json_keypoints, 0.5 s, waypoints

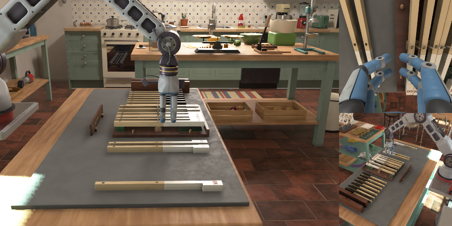R 903 -42 908, -1 1 -100, 0 100 1, 16, tips 18 -16 146, 18 16 146, -18 16 147, -18 -16 146. Base. Camera 866 -1159 1286, 4 95 -31, 100 -4 1
{"arm": {"points": [904.5, -43.0, 1028.2, 903.3, -60.6, 908.1, 903.2, -24.1, 908.3], "thumb": [18.3, -16.3, 146.3], "index": [18.4, 16.2, 146.4], "middle": [-18.4, 16.2, 146.5], "ring": [-18.4, -15.6, 146.0]}, "base": [0.0, 0.0, 0.000]}

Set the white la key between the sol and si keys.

{"arm": {"points": [901.3, -155.2, 1011.0, 900.8, -173.8, 891.0, 901.0, -137.0, 891.0], "thumb": [18.3, -16.5, 146.2], "index": [18.4, 15.9, 146.4], "middle": [-18.4, 16.1, 146.5], "ring": [-18.4, -15.3, 146.1]}, "base": [0.0, 0.1, 0.000]}
